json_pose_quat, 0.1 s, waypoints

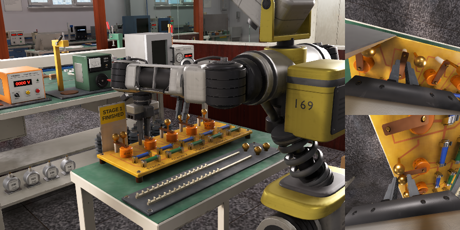R 577 -131 88, -1 25 -97, -100 -2 1, 24. L 548 79 67, 0 0 -100, 1 -100 0, 15. Base. Camera -460 820 483, 73 -63 -27, -66 -75 -3
{"right": {"position": [0.577, -0.131, 0.088], "rotation": [0.085, -0.707, 0.696, 0.090], "gripper": 0.024}, "left": {"position": [0.548, 0.079, 0.067], "rotation": [0.001, -1.000, -0.005, 0.001], "gripper": 0.015}, "base": [0.000, 0.000, 0.000]}

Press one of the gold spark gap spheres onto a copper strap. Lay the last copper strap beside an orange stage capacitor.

{"right": {"position": [0.577, -0.131, 0.075], "gripper": 0.000}, "left": {"rotation": [0.000, -1.000, 0.000, 0.002], "gripper": 0.000}, "base": [0.000, 0.000, 0.001]}
